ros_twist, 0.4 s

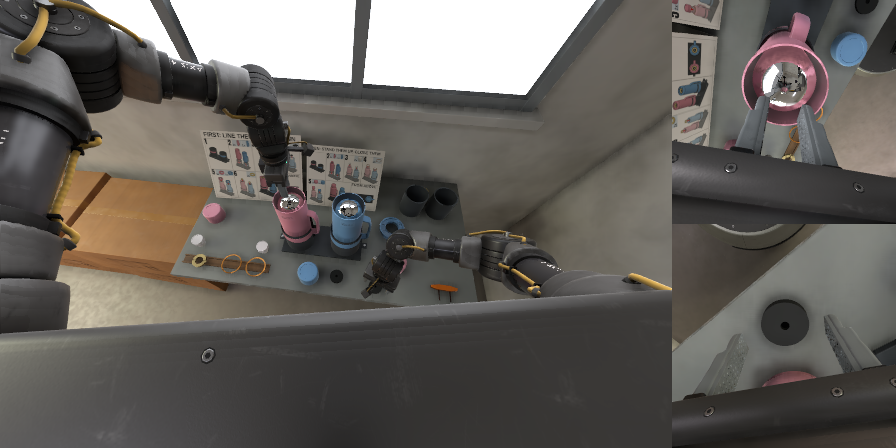R 321 -169 41, 0 0 -100, 57 82 0, 78. L 550 122 344, 0 0 -100, -100 7 0, 30. Base. Camera 116 -4 874, 49 -3 -87, -6 -100 0

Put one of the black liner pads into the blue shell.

right_twist: {linear: {x: 0.001, y: 0.001, z: -0.063}, angular: {x: 0.00, y: 0.00, z: 0.00}}
right_gripper: {position: 0.078}
left_twist: {linear: {x: 0.000, y: 0.000, z: 0.000}, angular: {x: 0.00, y: 0.00, z: 0.00}}
left_gripper: {position: 0.030}
cmd_vel: {linear: {x: 0.000, y: 0.000}, angular: {z: 0.000}}
